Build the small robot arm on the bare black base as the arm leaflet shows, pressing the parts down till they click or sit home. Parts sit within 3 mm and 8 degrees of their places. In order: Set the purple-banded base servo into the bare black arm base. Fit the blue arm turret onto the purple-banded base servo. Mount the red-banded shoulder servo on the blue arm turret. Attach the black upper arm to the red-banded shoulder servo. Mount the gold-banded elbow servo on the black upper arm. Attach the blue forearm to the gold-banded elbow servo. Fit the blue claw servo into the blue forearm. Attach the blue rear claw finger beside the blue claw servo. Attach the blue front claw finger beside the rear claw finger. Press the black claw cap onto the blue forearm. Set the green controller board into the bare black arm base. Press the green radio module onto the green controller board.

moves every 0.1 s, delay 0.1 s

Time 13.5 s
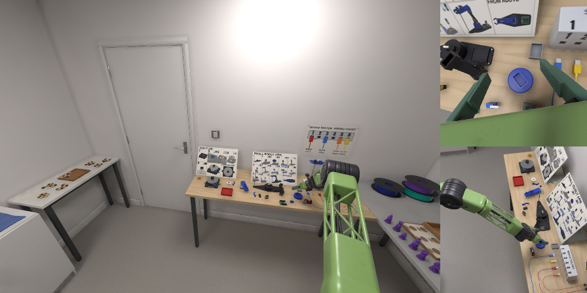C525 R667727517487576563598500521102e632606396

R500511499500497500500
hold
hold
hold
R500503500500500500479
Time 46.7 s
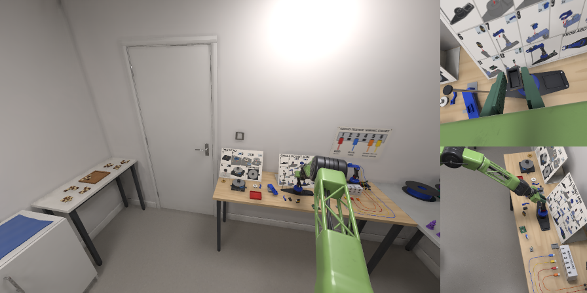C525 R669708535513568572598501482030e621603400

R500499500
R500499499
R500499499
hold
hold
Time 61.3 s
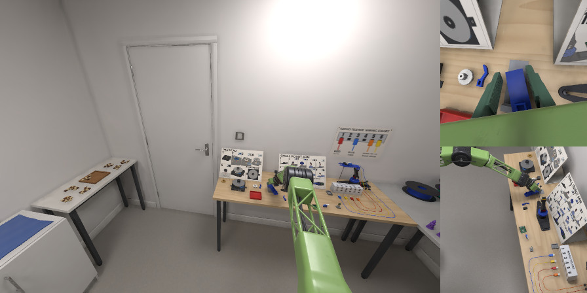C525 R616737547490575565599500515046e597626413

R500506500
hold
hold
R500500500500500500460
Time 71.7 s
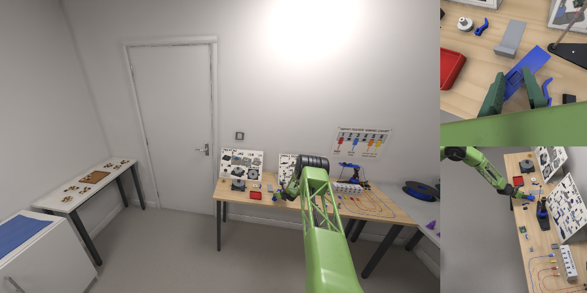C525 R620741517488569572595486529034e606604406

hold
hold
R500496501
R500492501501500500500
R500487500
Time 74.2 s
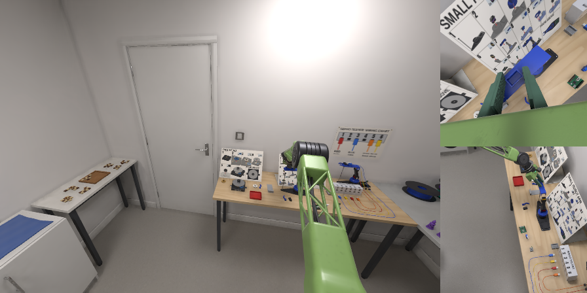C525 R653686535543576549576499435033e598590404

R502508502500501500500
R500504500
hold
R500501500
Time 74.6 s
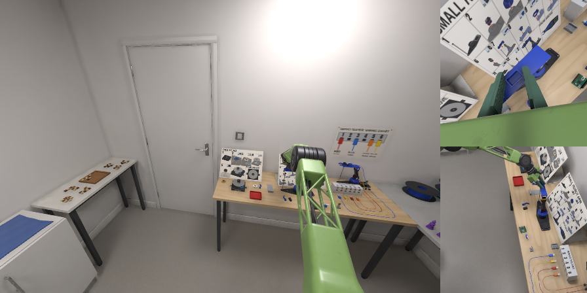C525 R654689536544576549574500433033e598592405

hold
hold
R500502500500501500500
R500504499
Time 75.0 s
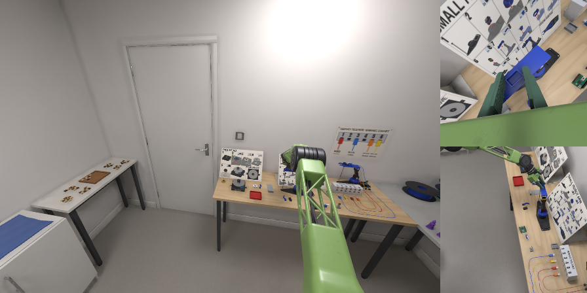C525 R654690536544576548574500432033e598593405

R500506500
R500505500
R500505500
R500505500
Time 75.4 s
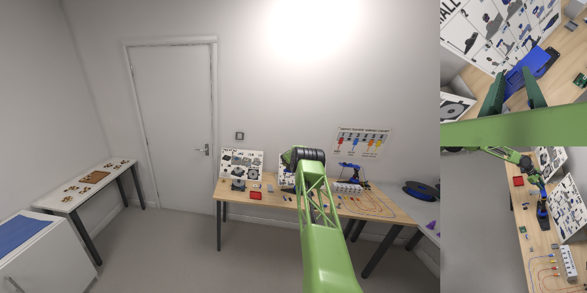C525 R654692536544576548574500432033e598594405

R500505500
R500506500
R500506500
R500506500
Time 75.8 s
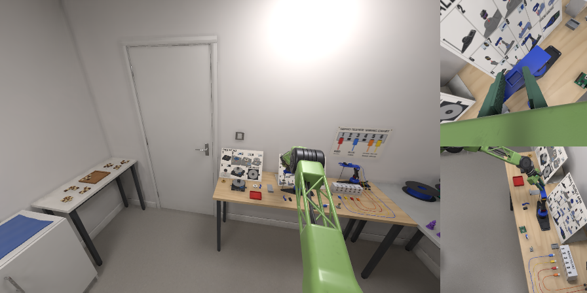C525 R654694536544576548574500432033e598595406

R500505500
R500505500
R500506500
R500507499500500501500
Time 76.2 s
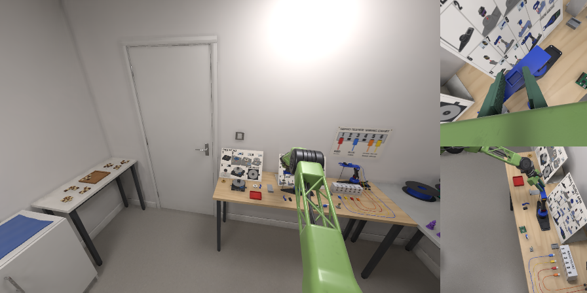C525 R654696536545575548574500432033e598597407

R500509499
R500511500
hold
R500512500
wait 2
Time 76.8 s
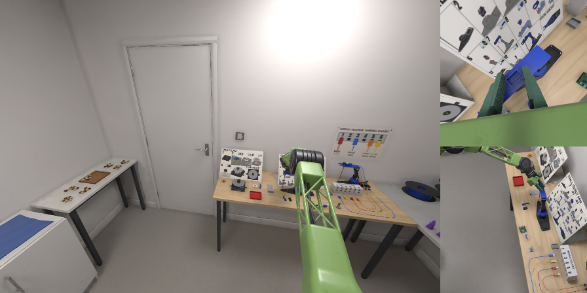C525 R654696537545575549573500432033e598597407

R500506500
R500502500499500501515
R500501500499500501509
hold
R501501500
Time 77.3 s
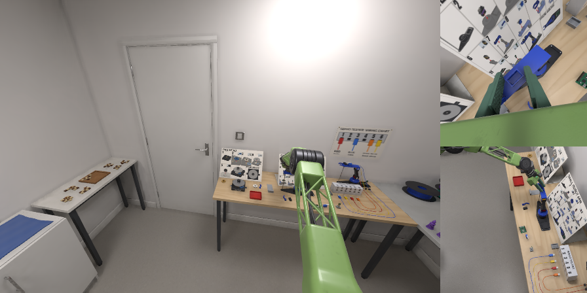C525 R654696536544576548573500432043e598596406

hold
hold
R500500500
hold
hold
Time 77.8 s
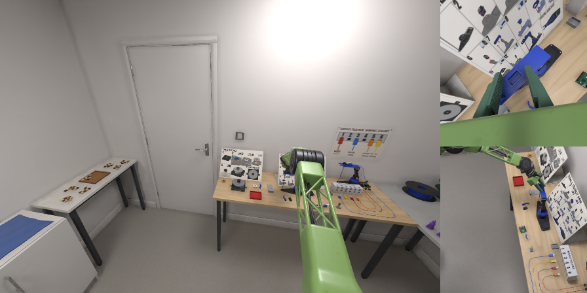C525 R654696536544576548573500432043e598596406

R500496500
R500491499
R501486498500501500500
R503484494500503500507
R510488483500506500500
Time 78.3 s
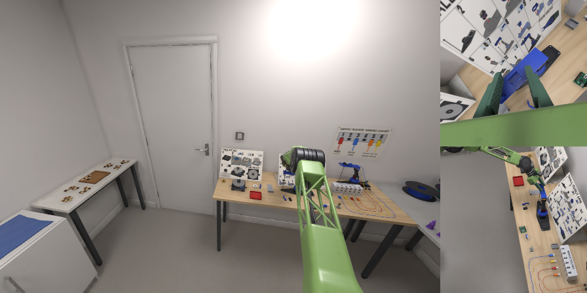C525 R654693536544576548573500432043e598594406

R518495469500509501500
R524504459499512501500
R527508455499513501500
R528511453499514501500
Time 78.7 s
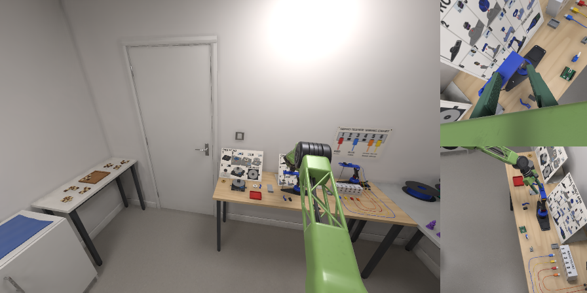C525 R663691521550577540562501421050e602583400

R529512452499515501500
R530516454499515501500
R532519457499514501500
R534525464498514501500
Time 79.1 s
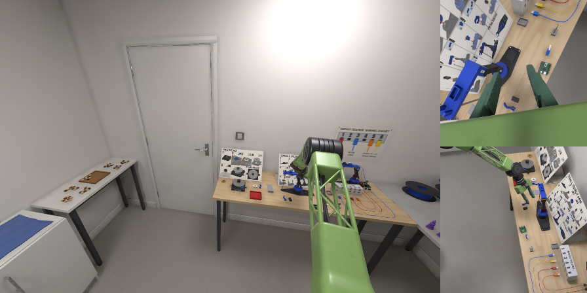C525 R674696503556577530546501411050e607579397

R536530471498515501500
R536536480499514501500
R536538486500514501500
R536539490500514500500
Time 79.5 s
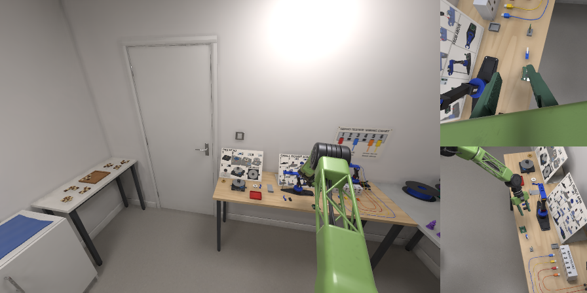C525 R689708490559579516526500403050e616587396

R536540492499514500500
R534538493499513501500
R531535494500511501500
R524527495500508500500
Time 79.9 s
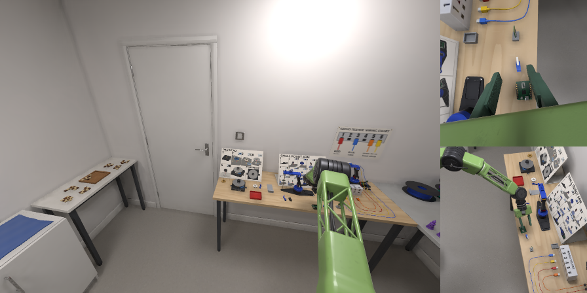C525 R705725486560580503505500400050e626609399

R516517496500505500500
R507507498
R502502500501501499500
hold
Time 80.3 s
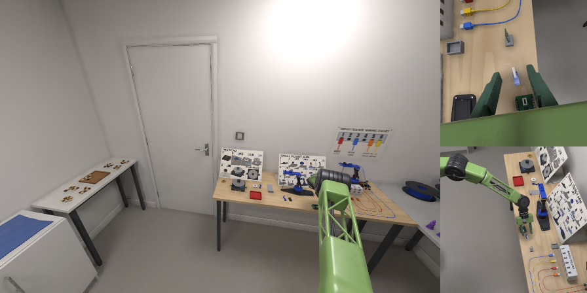C525 R712734485560580498497499400050e631621400

R500500500500500500500
R500500500
hold
hold
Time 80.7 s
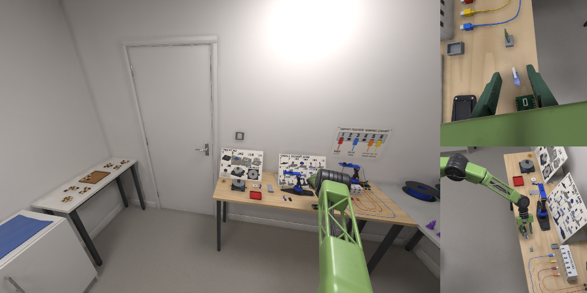C525 R713734485560580498496500400050e631621400

hold
R500502500500500500471
R501504500500499500500
R501508500
R501511500500499500500
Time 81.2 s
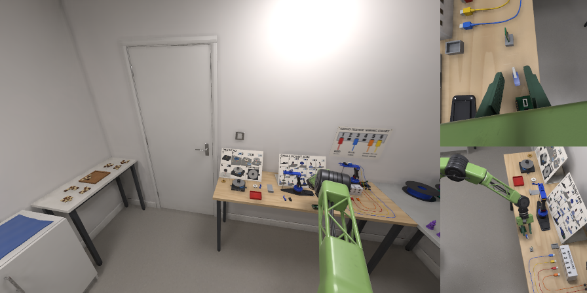C525 R713735485560580498497500400032e631621400

R500514501500499500500
R500516501500499500500
R500515500
R501512500
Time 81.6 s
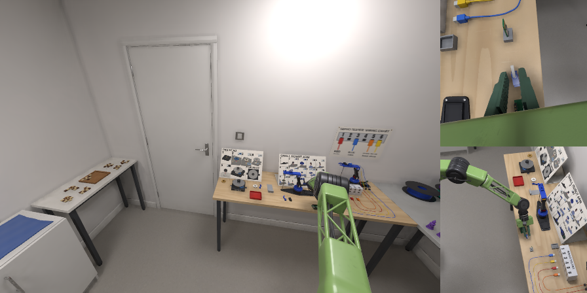C525 R713741485560580499498500400021e631626400

R500508500
R500506500
hold
hold
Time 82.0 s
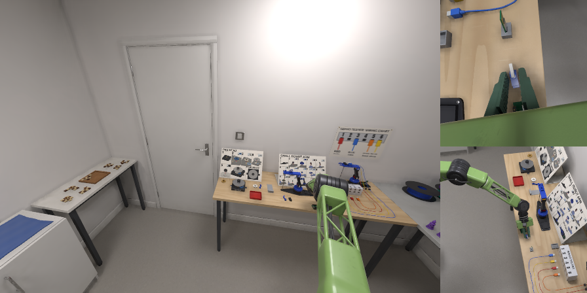C525 R713745485560580499498500400021e632629400

R500500500500500500479
hold
hold
hold
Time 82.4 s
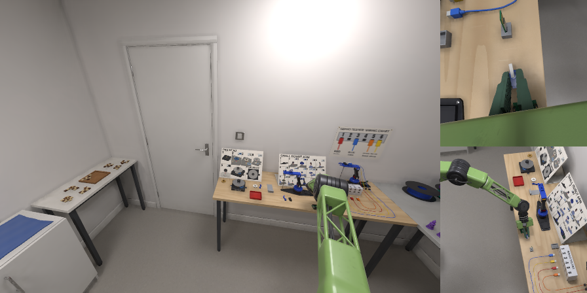C525 R713745485560580499498500400011e632629400

hold
hold
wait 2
R500496500
R499492500500499500500
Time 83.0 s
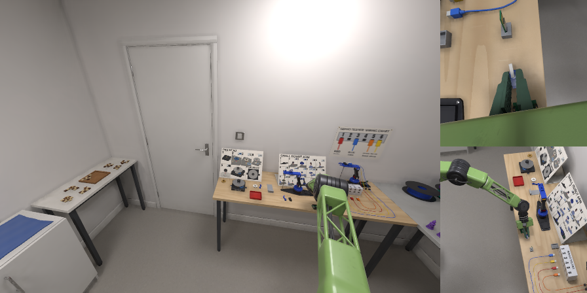C525 R713745485560580499498500400011e632629400

R497487501499495499500
R494485501499490499500
R489487502498485500500
R486491503497483500500
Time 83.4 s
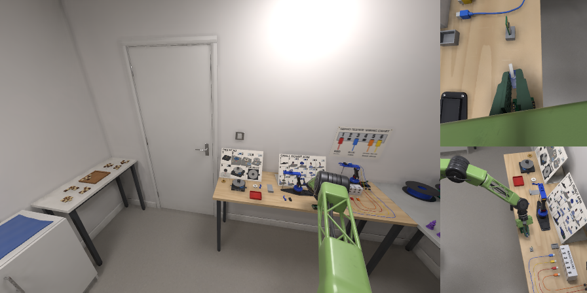C525 R712740485561579503506499400011e631622400

R484496505497482500500
R482497504497481500500
R482497503498481500500
R482499503498482501500
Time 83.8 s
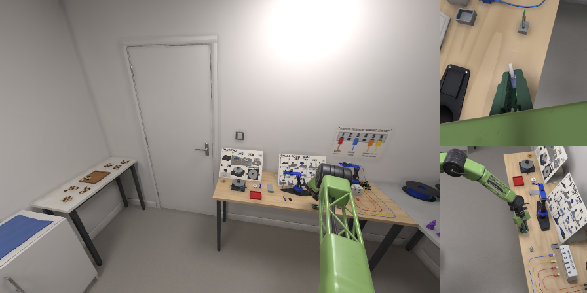C525 R705737487559579516533494406011e629611399

R482499504498482501500
R482499504499482501500
R482500503499481502500
R482500503499481502500
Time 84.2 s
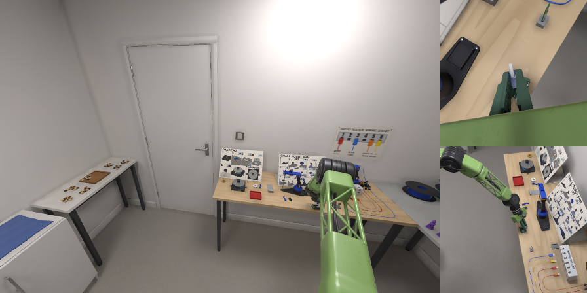C525 R697736489552580529558492419011e628604397

R481500503499481501500
R481500504499481501500
R481500504500482502500
R481499503500482502500
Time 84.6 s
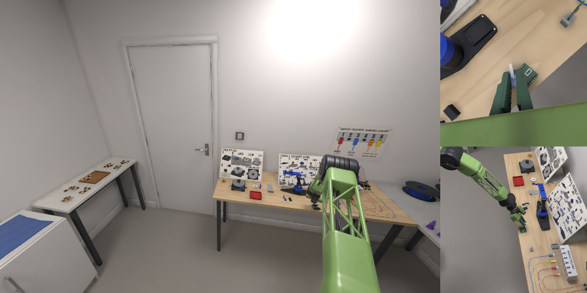C525 R689737490541582541578492439011e628599395

R481500503500481502500
R480501503500481502500
R481501503501481502500
R481500503501481502500
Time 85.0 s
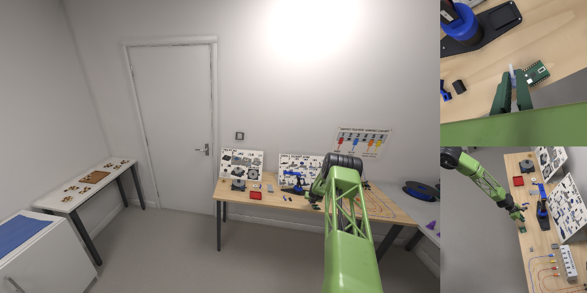C525 R680736492526583550593494463011e629596394

R481501503501482502500
R481501503501482503500
R481502503501481502500
R482502502502481502500
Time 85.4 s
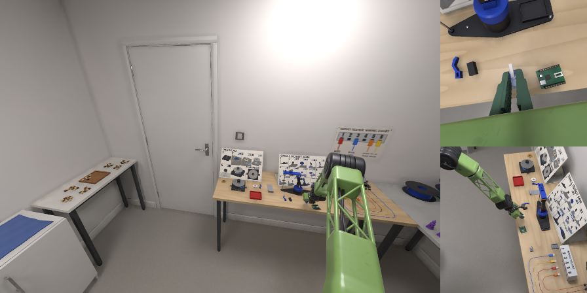C525 R670737493506582557600497494011e632596393

R481503503502481502500
R482505503502482502500
R484508503501483502500
R488511502501485502500
